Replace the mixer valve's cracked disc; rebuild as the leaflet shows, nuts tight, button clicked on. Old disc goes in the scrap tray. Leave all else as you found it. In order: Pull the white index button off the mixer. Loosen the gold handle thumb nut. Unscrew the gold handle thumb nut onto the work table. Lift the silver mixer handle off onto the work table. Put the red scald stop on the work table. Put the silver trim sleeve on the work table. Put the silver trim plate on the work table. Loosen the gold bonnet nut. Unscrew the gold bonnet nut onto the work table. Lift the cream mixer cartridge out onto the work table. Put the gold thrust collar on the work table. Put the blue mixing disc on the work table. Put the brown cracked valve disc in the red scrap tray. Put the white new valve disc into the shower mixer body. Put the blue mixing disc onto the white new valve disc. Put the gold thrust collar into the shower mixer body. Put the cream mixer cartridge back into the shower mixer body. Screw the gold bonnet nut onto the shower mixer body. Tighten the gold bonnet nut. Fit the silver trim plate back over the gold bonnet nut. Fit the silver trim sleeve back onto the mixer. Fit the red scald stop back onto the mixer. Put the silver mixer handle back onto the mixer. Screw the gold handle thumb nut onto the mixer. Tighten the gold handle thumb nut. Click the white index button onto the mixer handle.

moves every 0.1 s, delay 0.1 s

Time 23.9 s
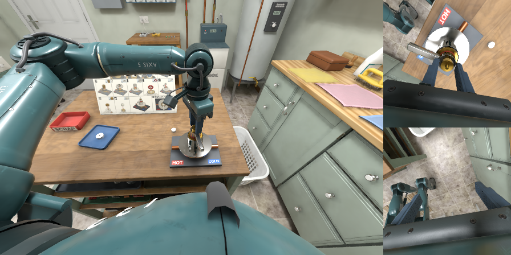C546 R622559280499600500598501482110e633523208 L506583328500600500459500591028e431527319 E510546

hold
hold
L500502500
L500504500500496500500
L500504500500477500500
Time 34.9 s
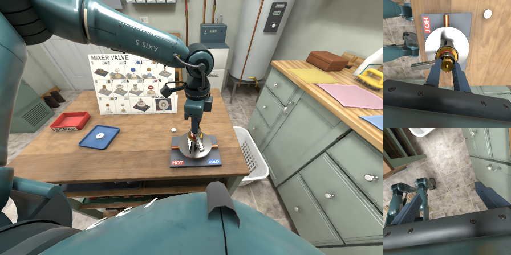C546 R622559280499600500598501482110e633523208 L506583328500600501513499599024e437503311 E510546

L500504500499497500500
hold
hold
L500502500
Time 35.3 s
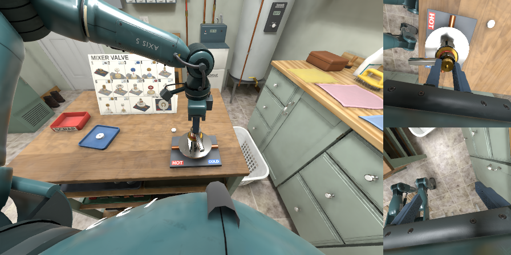C546 R622559280499600500598501482110e633523208 L506583328500600500502500600024e438502311 E510546

L500500500500500500512
hold
hold
hold
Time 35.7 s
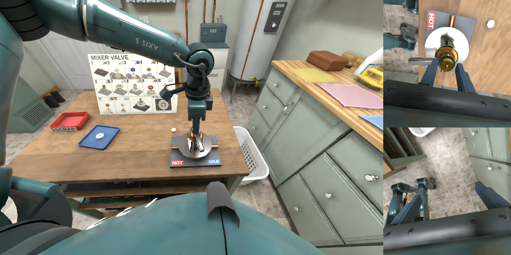C546 R622559280499600500598501482110e633523208 L506583328500600501502499600036e437502311 E510546

L500500500499504500500
L500500500499523500500
L500500500500544500500
L500500500500554500500
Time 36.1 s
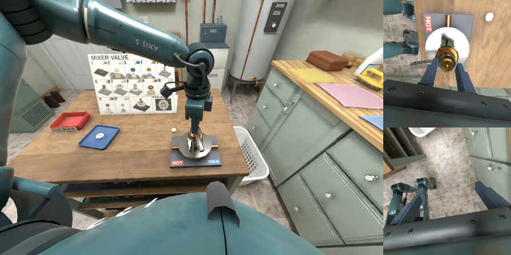C546 R622559280499600500598501482110e633523208 L506583328500600500525500597036e437503311 E510546

L500501500500555500500
L500501500500555499500
L500500500499556500500
L500500500499556500500e498509503
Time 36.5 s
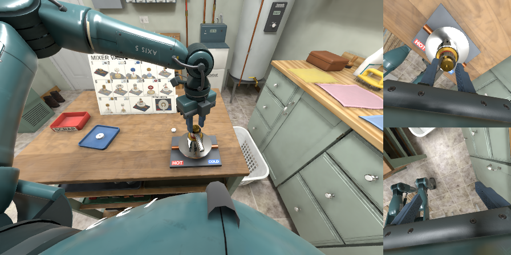C546 R622559280499600500598501482110e633523208 L506583328500600500588500547036e434509314 E510546

L500500500500555499500
L500500499500555499500
L500500500500556500500
L500500500500556500500
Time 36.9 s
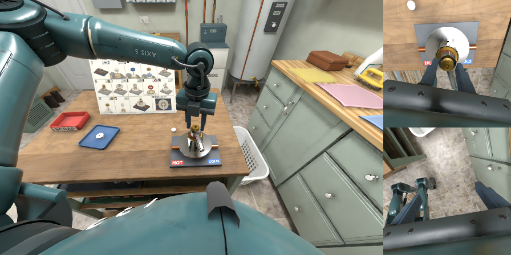C546 R622559280499600500598501482110e633523208 L506583328500600500594500466036e433513315 E510546

L500500500500555499500e499509503
L500501500499555500500
L500500500499556500500
L500500500499556500500e499507502
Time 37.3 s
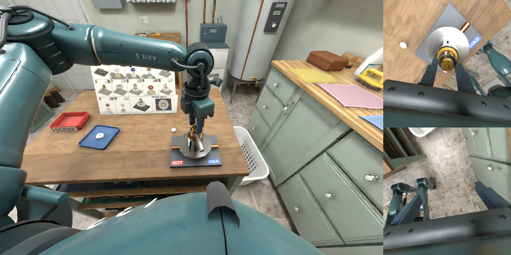C546 R622559280499600500598501482110e633523208 L506583328499600500538500407036e432518317 E510546

L500500500500556499500
L500500500500556499500
L500500500499555500500
L500501500499555500500e500505501
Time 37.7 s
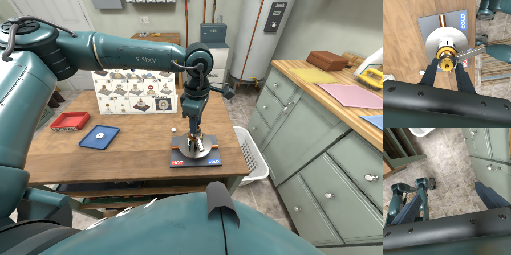C546 R622559280499600500598501482110e633523208 L506583328500600500456500410036e432521318 E510546

L500501500500556499500
L500500500500556499500
L500500500499555500500
L500500500500555500500
